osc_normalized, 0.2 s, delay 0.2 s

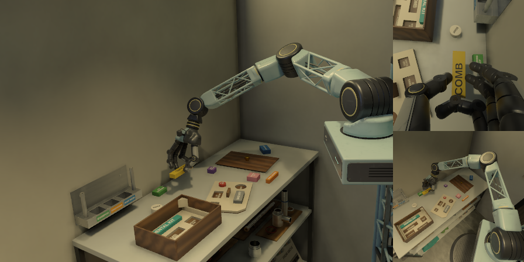R 750 -346 124, 26 41 -87, 88 -47 4, 27, tips 0 -26 175, 30 32 178, 0 25 179, -30 -25 119. Camera 395 1313 838, 16 -94 -31, -99 -14 -6

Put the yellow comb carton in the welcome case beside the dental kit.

[-0.025, 0.365, 0.000, 0.000, 0.000, 0.000, 0.84, 0.000, 0.000, 0.000, 0.000, 0.000, 0.000, 0.000, 0.000, 0.000, 0.000, 0.000, 0.000]
